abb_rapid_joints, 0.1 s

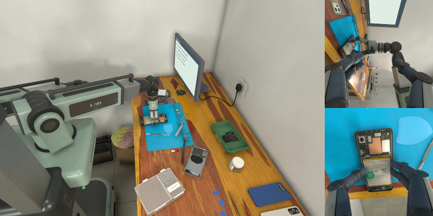R joints 57 78 73 -1 -79 124, 308 -573 26, -3 0 -100, -100 0 3, 54, tips 0 -37 145, 12 34 146, -12 35 146. L joints -37 71 157 96 -74 70, 401 -389 177, -34 -94 0, 0 0 100, 69, tips 0 44 145, 12 -42 146, -12 -43 146. Torso joints 610. Camera -467 -507 796, 74 -11 -67, -15 -99 0
T_ROB_R: MoveAbsJ [56.6,78.4,72.6,-1.4,-79.5,123.7], vmax, fine, tool0;
T_ROB_R: g_MoveTo 54.1;
T_ROB_R: Set_thumb [0.0,-36.9,144.7];
T_ROB_R: Set_index [11.5,33.8,146.4];
T_ROB_R: Set_middle [-11.5,34.7,146.5];
T_ROB_L: MoveAbsJ [-37.1,70.6,157.5,95.8,-73.8,69.8], vmax, fine, tool0;
T_ROB_L: g_MoveTo 69.4;
T_ROB_L: Set_thumb [0.0,43.9,145.2];
T_ROB_L: Set_index [11.5,-42.5,146.2];
T_ROB_L: Set_middle [-11.5,-42.8,146.3];
Set_torso [609.9];

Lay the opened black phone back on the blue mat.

T_ROB_R: MoveAbsJ [56.6,78.4,72.2,-1.4,-79.4,123.8], vmax, fine, tool0;
T_ROB_R: g_MoveTo 65.2;
T_ROB_R: Set_thumb [0.0,-49.0,146.7];
T_ROB_R: Set_index [11.5,47.8,147.4];
T_ROB_R: Set_middle [-11.5,47.7,147.5];
T_ROB_L: MoveAbsJ [-37.1,70.6,157.6,95.8,-73.8,69.9], vmax, fine, tool0;
T_ROB_L: g_MoveTo 69.8;
T_ROB_L: Set_thumb [0.0,44.6,145.8];
T_ROB_L: Set_index [11.5,-42.8,146.2];
T_ROB_L: Set_middle [-11.5,-44.0,146.4];
